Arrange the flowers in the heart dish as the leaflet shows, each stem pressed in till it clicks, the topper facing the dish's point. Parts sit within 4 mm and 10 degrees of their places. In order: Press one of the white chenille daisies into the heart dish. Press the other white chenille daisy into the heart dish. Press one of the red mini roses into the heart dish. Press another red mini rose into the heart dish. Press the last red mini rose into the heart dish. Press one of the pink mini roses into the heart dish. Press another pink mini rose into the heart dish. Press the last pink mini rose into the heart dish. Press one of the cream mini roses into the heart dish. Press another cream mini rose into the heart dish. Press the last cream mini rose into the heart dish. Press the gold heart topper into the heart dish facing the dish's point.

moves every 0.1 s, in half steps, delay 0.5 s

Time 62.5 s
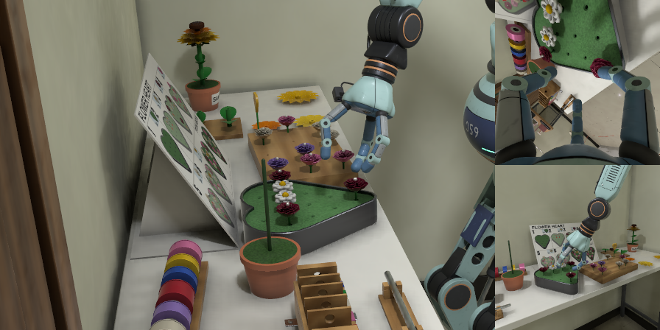C522 R532633580459581459590543496071t500456647i538522647m462521647e588505636

R502530506i503505501
R500530504500500500500i507509503
R500522502i512512504
R502514500i516516504
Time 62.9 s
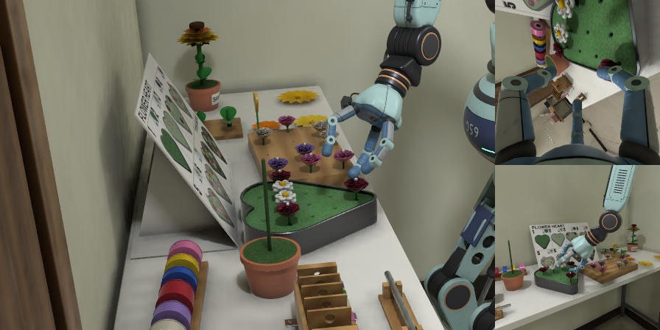C522 R532634579445566449581557487069t500456647i536519646m462521647e585509632

Ri519520505
Ri521523504
Ri523526504
Ri524528503
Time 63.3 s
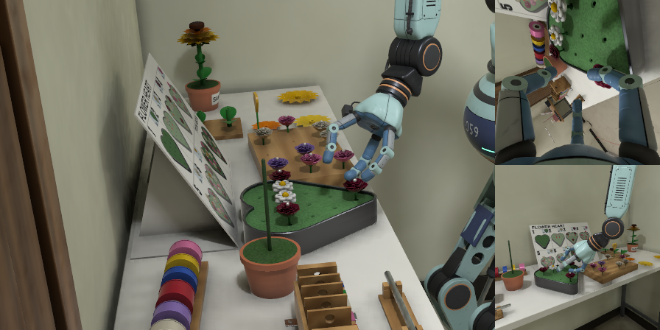C522 R532638580445565448580558487061t500456647i528508643m462521647e581513630

R502508498i525530503
R502492498500502496500i527532502
R502472502500504490500i527533501
R504458516500510480500i524532498
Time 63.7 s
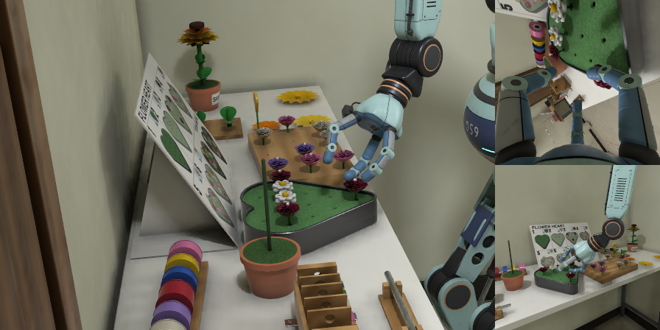C522 R532638581444565448580558487062t500456647i529508644m462521647e581513630

R504454530502518474500i515527497
R500466540504522472500i500509498
R500482546504524472500i485486502
R498490548504526472500i482480502
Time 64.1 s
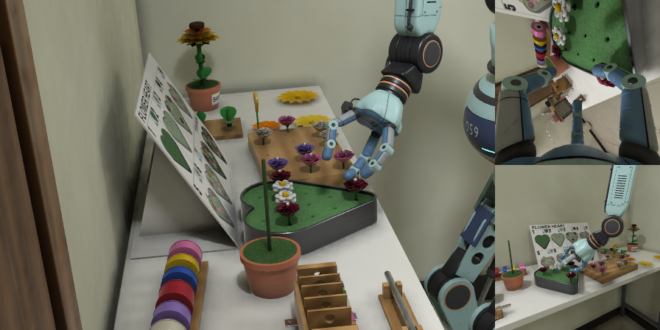C522 R532635580445566449581558487070t500456647i540515647m462521647e582511631

R500496548506526472500i485482501
R500498548506526474500
R498498546506526474500
R498498544506526474500
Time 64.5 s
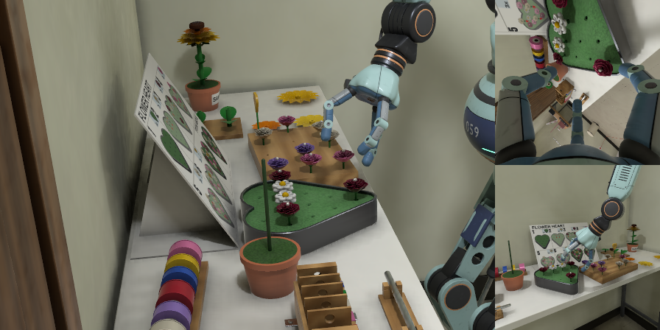C522 R533628588451576457587543477089t500456647i556543645m462521647e590502640

R498500546506526476500i499499500
R498500546508526476500
R498500548508528476500
R498500546508528478500
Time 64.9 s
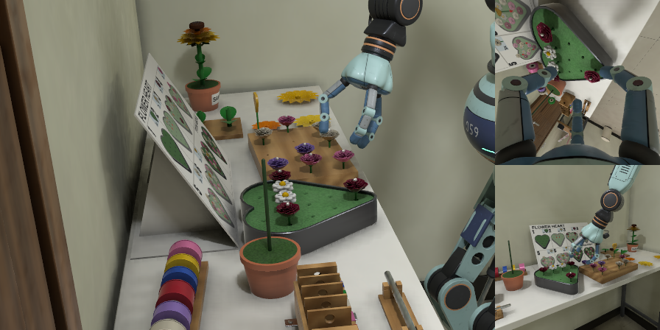C522 R533627599460586469588526460072t500456647i539523647m462521647e593499646

R500502544508528480500
R500504544508528480500
R500508544508530480500
R498514544508530480500
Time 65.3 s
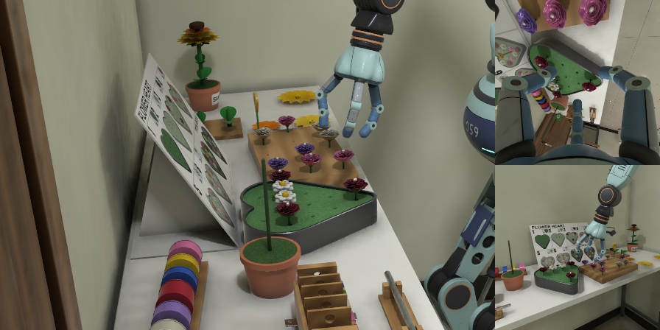C522 R533627609472594480582513444071t500456647i538522647m462521647e594497649

R498520544508528480500
R498532538510528480500
R500542530508524484500
R498542516506514490500
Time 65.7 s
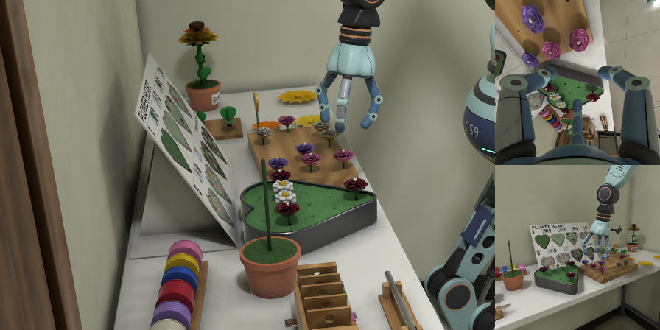C522 R533628619484598490569504428071t500456647i538522647m462521647e592498651

R500534506
R500524502
R500514500
R500506500
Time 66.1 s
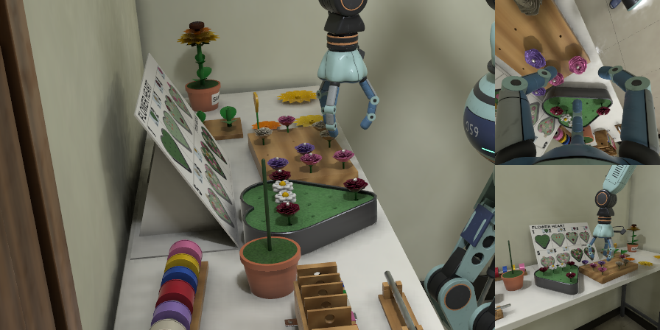C522 R533634628497600498552500415071t500456647i538522647m462521647e586501651

hold
hold
R500526496t500506500i495497500m506497500
R498552494t500512500i490494500m511494500
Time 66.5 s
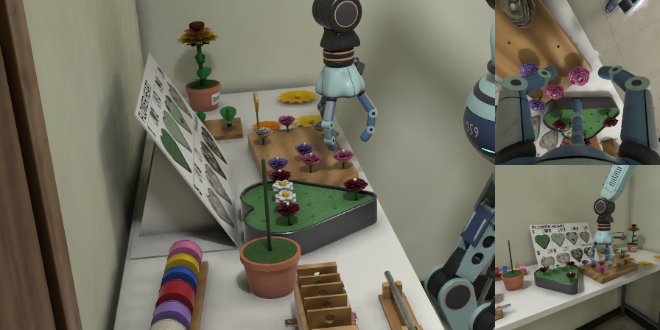C522 R533640630500600500549500413071t500456647i538522647m462521647e580506649

R498550494t500512500i490493500m511494500
R500532498t500513500i489493500m511494500
R502518500t500512500i489493500m510494500
Rt500504499i496498499m505497499
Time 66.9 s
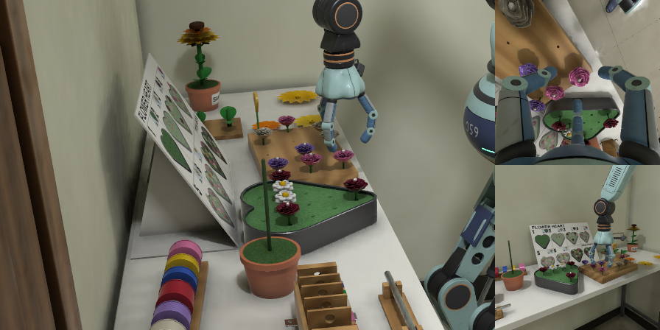C522 R533641630500600500549500413071t500456647i538522647m462521647e579506649

R500502500t500507498i491495497m509495497
Rt500502499i497499499m502499499
Rt500506499i494497498m505497498
Rt500500501i500500501m499500501
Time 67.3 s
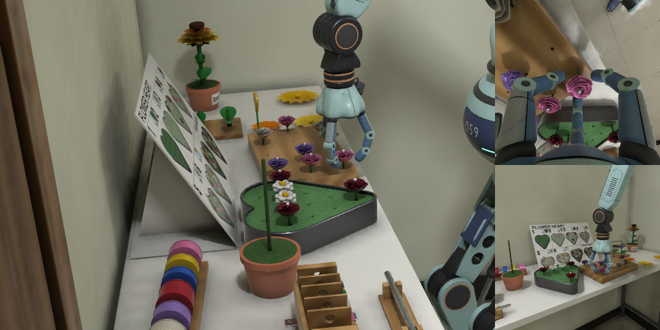C522 R533651629500600500549500413043t500471647i526515647m474515647e573512646

R500498500t500501500i498499500m502499500
R500488500i500500501m500500501
R500476500t500504498i495497498m505497498
R500462500t500506498i493496497m507496497
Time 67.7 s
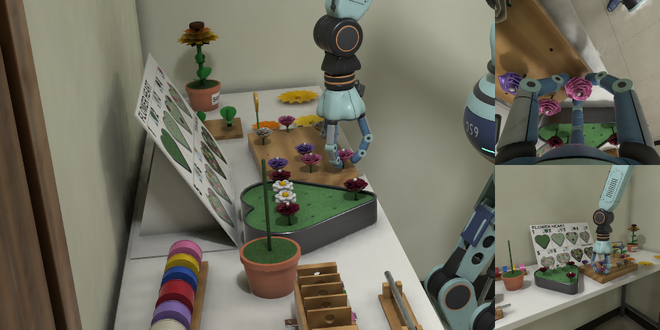C522 R533651629500600500549500413027t500478646i519511645m482511645e573512646

R498446500t500504499i495497498m505497498
R494428496t500501500i499499500m501499500
R484418488t500498501i502501501m498501501
R462430468500496498500t500497501i503502501m497502501
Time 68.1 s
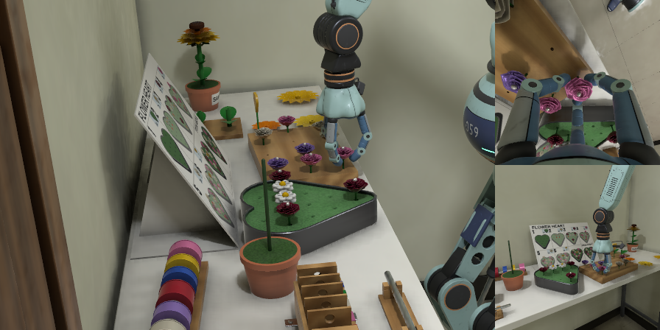C522 R533650629500600500549500413025t500479646i518510646m482510646e573512646

R438452450t500497501i503502501m497502501
R422476440500496500500i503502501m497502501
R418494438500494500500t500498501i502501501
R418500436498494500500i502501501m498501501
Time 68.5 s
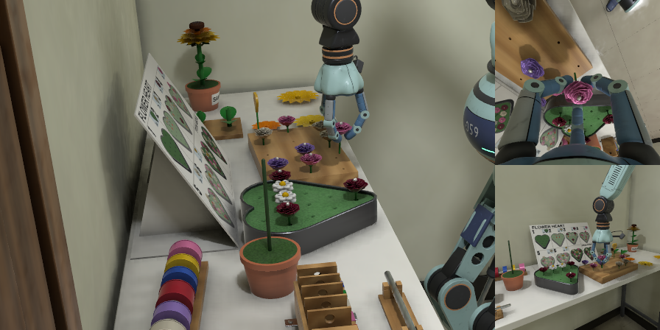C522 R532636628499600500549500413014t500484644i513507644m487507644e581505649

R416500436498496500500
R416502436500496502500
R420506438500496502500
R428518444
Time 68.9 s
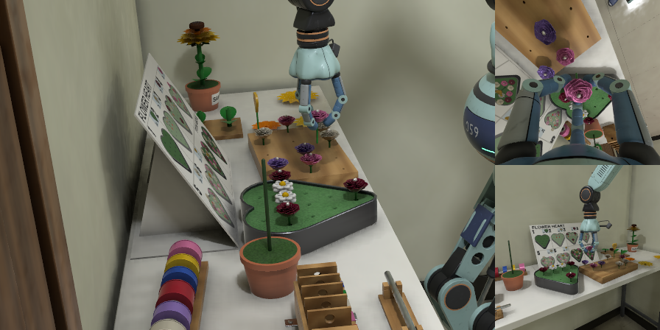C522 R518627617500600500552500414022t500481646i516509645m484509645e580506647

R440530454498498502500
R462534472t500499500
R484532488
R496522498
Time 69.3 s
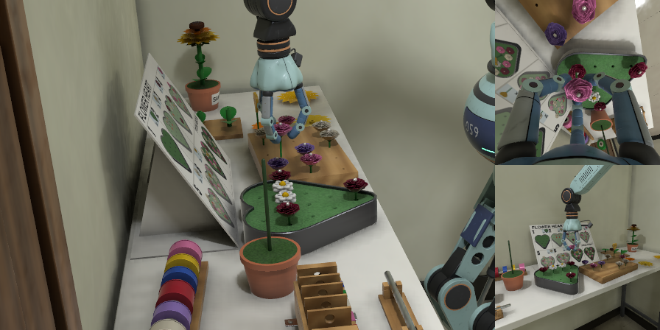C522 R500627603501600501555500416024t500480646i517510646m483510646e569519639

R500514500
hold
hold
hold
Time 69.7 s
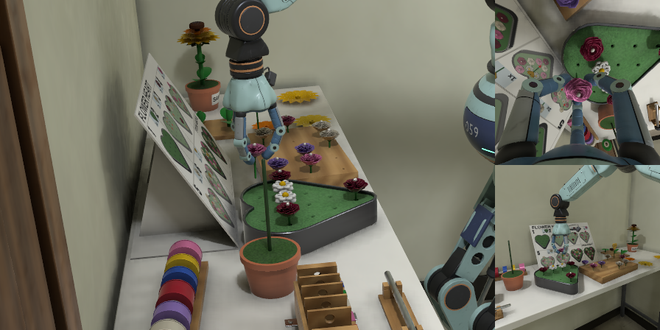C522 R490633595501600500556500417024t500479646i517510646m483510646e560534633

R506506504
R510512506
R508516504
R504522502
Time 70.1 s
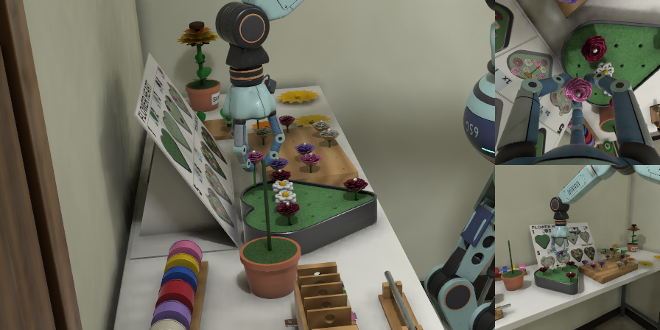C522 R490636595500600500556500417025t500479646i517510646m483510646e559536632

R500528500
R498528500
R498524500
R496520500
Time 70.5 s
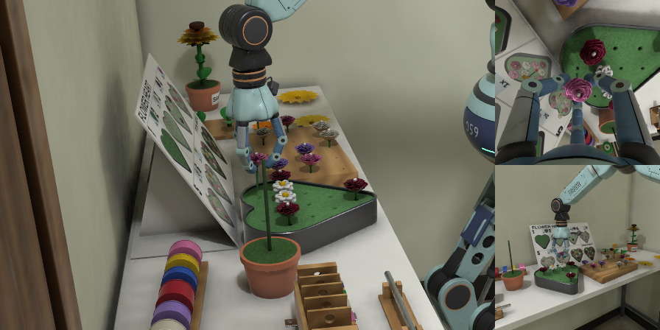C522 R491637596500600500556500417025t500479646i517510646m483510646e560535632

R496512500
hold
hold
hold
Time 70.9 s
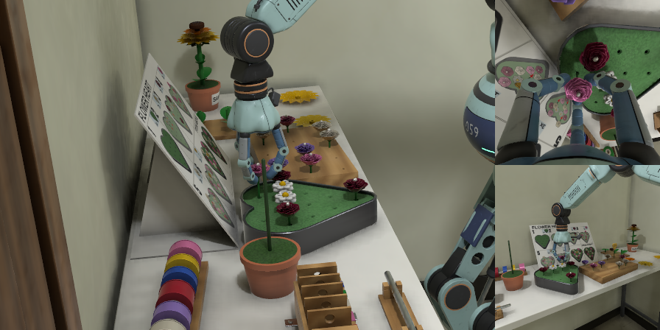C522 R491643596500600500556500417025t500479646i517510646m483510646e559538632

R500496500t500498501i503501501m497502501
R500490500t500490501i510506501m490506501
R502480500496500508500t500481501i517510501m483510501
R504472502490500518500t500480500i518510500m482510500
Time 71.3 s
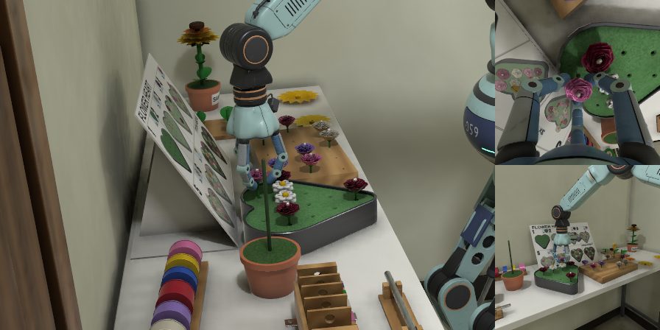C522 R490645596500600500556500417025t500479646i517510646m483510646e558540632

R502468504486502526500i514508500
R498470504484502530500t500494499
R494476504482502532500i503502500
R490482506482502532500m499501500
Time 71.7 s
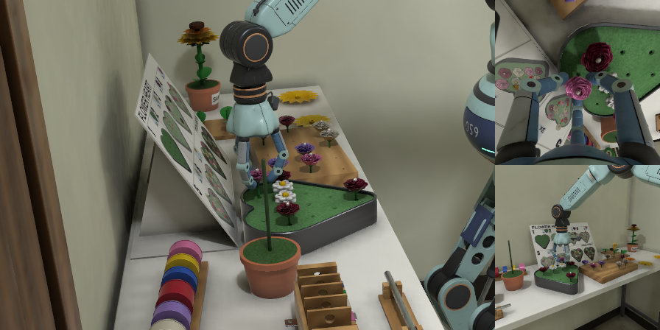C522 R490644596499600500556500417036t500473647i522513647m478513647e558539632

R488486506484502532500
R490490504484502532500
R490492504484502534500
R490492504484502534500
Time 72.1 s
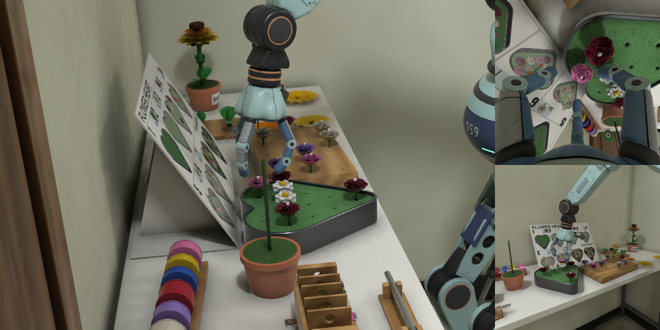C522 R490637596479597488555502416071t500457647i538522647m463521647e564526635

R492494504482502534500
R492498506484502534500
R494504506484502532500
R496512506486502530500
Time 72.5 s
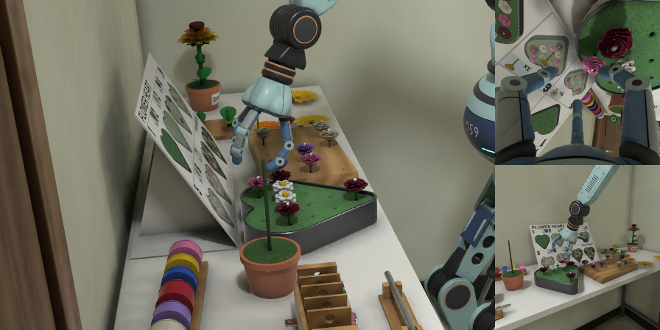C522 R487634597456587477553504415072t500456646i538522647m462522647e569519639

R500522502492502518500
R502530500
R506534498500500502500
R504532496i509503502
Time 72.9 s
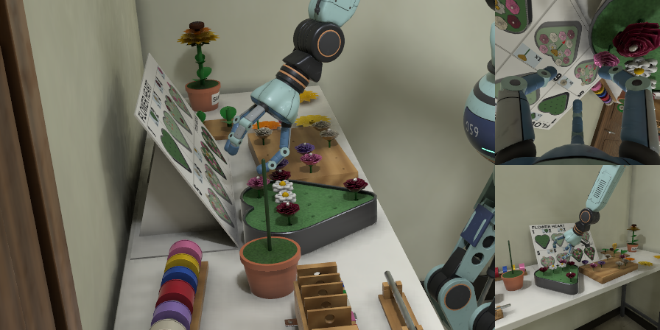C522 R484633597436570468551507414072t500456646i538522647m462522647e570517640

R500524494i516505504
Ri522507505
Ri527509506
Ri531511506
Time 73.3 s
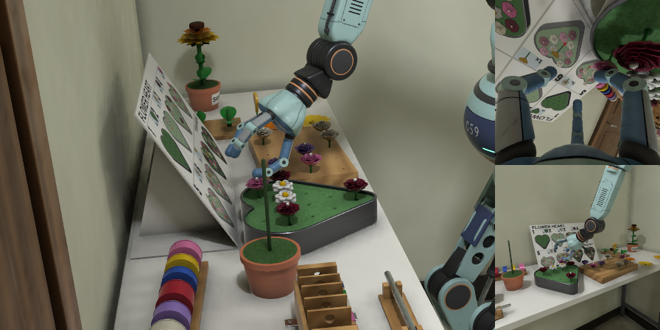C522 R485636598429561465549507413064t500456646i527519644m462522647e567521639

R494516496i534512505
R496520496i537513504
R498522496i539514503
R498524494i543515503
Ri546517502
Ri548517501
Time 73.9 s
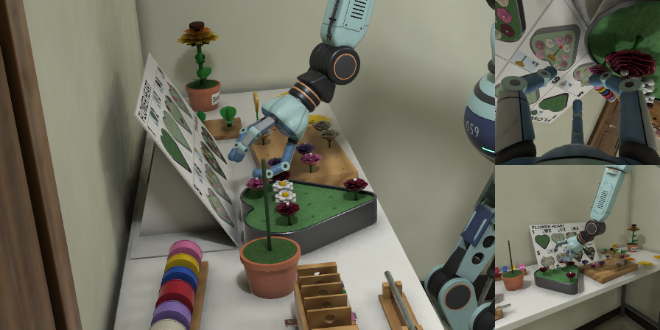C522 R486638598429561464549507413061t500456646i522516643m462522647e566522638

R496524496i550518500
R496522496i551519499
R496502496504500498500i553519497
R500482496506500494500i554520496
R508464504514496486500i549520494
R520456514520494478500i538518493
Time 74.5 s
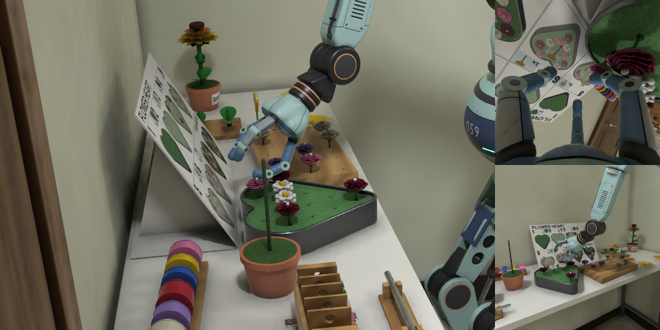C522 R486638598429560464549506413061t500456646i523516643m462522647e566522638

R530462528522494474500i516507496
R542480540522494472500i503499500
R544490544522494472500i472492506
R542494544522494470500i466490505
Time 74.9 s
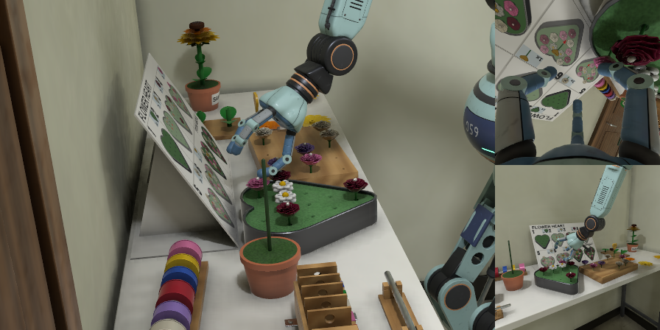C522 R486633598431564465550507414077t500456646i549520646m462522647e568519640

R542496542520492468500i470491503
R542498542520492468500
R542500542518492468500i493497500
R542502544518492468500
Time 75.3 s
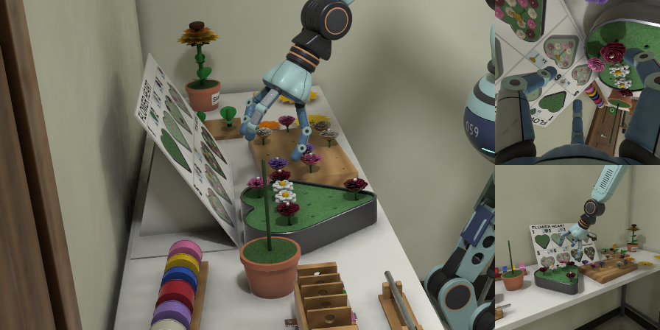C522 R492627603444578473555510417096t500456646i574533641m462522647e576510644

R544510542518494468500
R544518542518494468500
R536534538514492468500
R526548528512494472500
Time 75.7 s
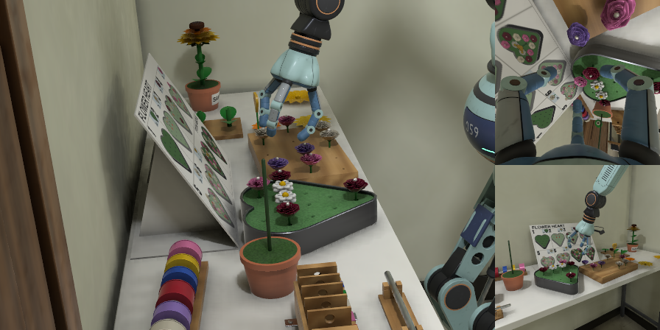C522 R503627614467593485562509422073t500456646i540523647m462522647e580506648

R514546516508496482500
R506534506
R502522502
R502514500
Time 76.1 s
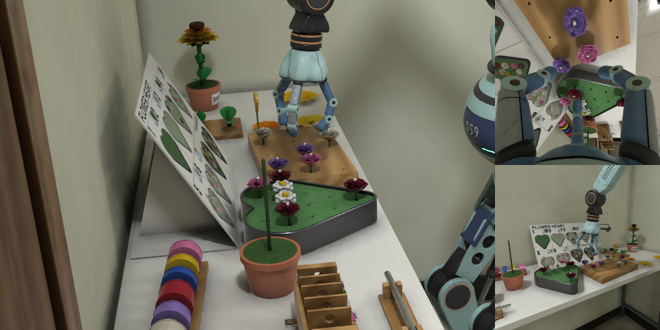C522 R513630624489599496568504426072t500456646i538522647m462522647e579506649

R500506500
hold
hold
R500528498t500506500i495497500m505497500
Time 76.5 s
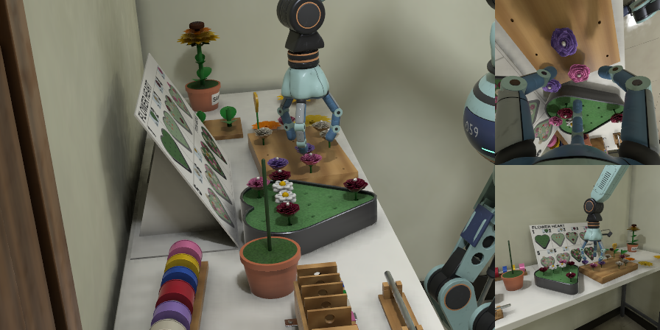C522 R516639627500600500570500428072t500456646i538522647m462522647e572512648

R500554498t500512500i489494500m510494500
R498552498t500512500m510494500
R500534500t500512500i489494500m511494500
R502518500t500512500i489494500m511494500
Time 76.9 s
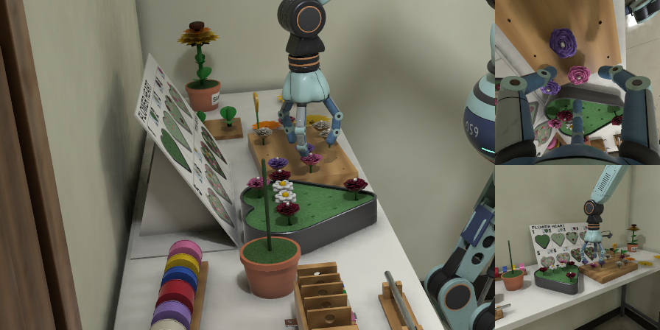C522 R516641627500600500570500428072t500456646i538522647m462522647e571513647

R500508500t500502499i497498499m503498499
Rt500505498i492496497m507496497
Rt500501500i498499500m501499500
Rt500505500i495497499m505497499
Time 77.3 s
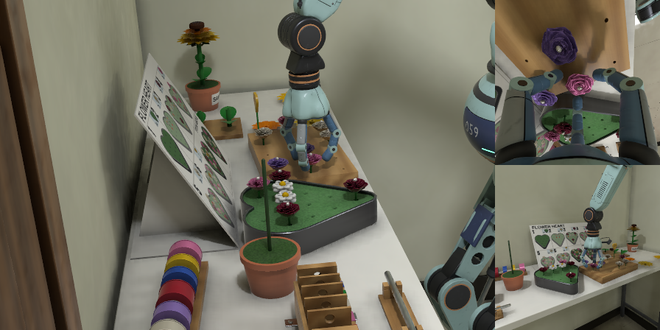C522 R516650627500600500570500428050t500468646i529517647m471517647e567518646

Rt500507499i493496498m508496498
Rt500501501i499499501m501499501
R500498500t500501500i498499500m501499500
R500488500i501501501m498501501
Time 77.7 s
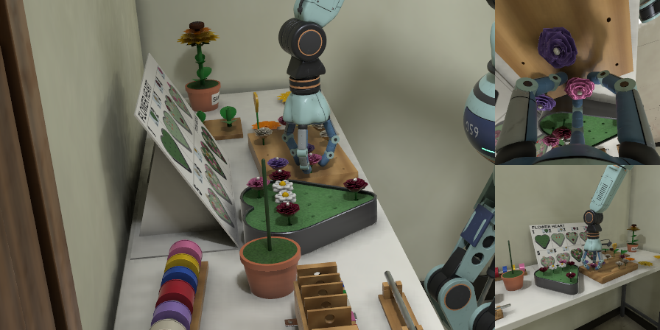C522 R516652627500600500570500428033t500475645i521512645m479512645e566519645

R500476500t500504498i495497498m505498498
R500458500t500505499m505497498
R502442500500498500500t500503499
R500424492500488500500t500500501i499500500m501499500
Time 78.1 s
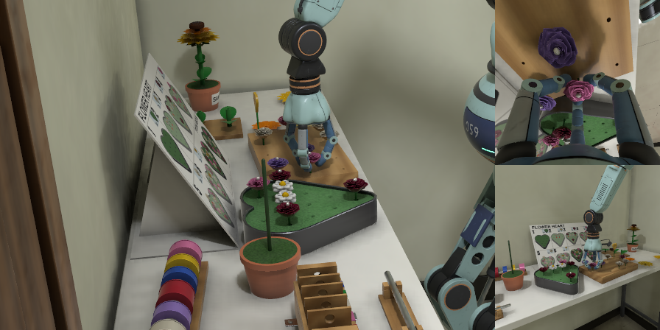C522 R516652627500600500570500428023t500480646i517510645m483510645e566519645

R500418478500476498500t500498501i502501501m498501501
R498434456500468498500t500497501
R496456438500464500500i503502501m497502501
R494478430500462500500m498502501
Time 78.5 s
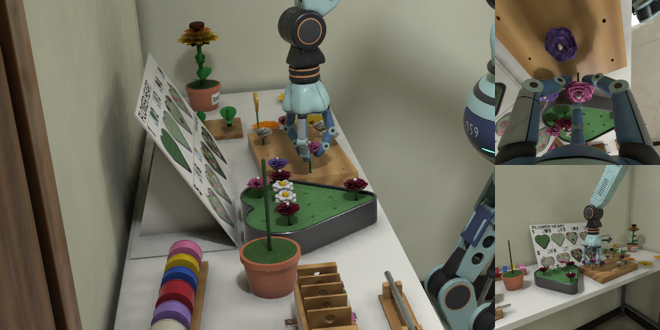C522 R516644627500600500570500428017t500483645i514508644m486508644e569516646

R494492428500462500500t500499500i502501501m498501501
R496500428500464500500i502501501
R496502426500464500500m499501501
R496502426498462500500
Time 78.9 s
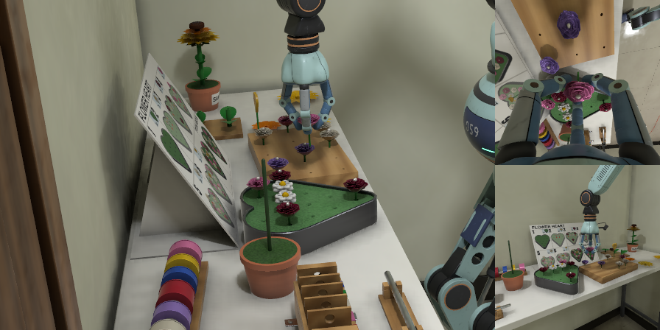C522 R516629620500600500582500443019t500481646i514508645m485508645e576509647

R494500424498462500500t500499500
R494500418500464500500m499500500
R494504414500466500500
R494516412498474500500
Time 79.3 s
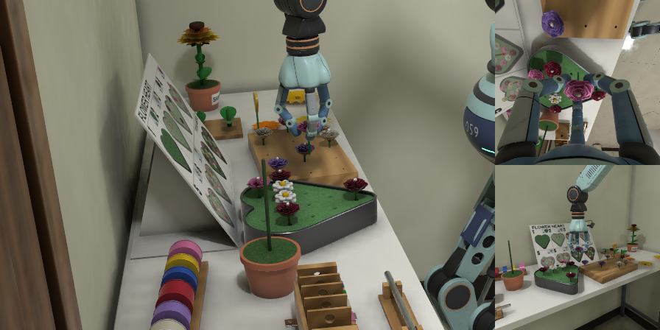C522 R515627604500600500595500468023t500480646i517510646m483510646e576512640

R494528420498484500500i501500500
R496534448
R500532478t500501500i499500500m501500500
R500524494i498499499m502499499
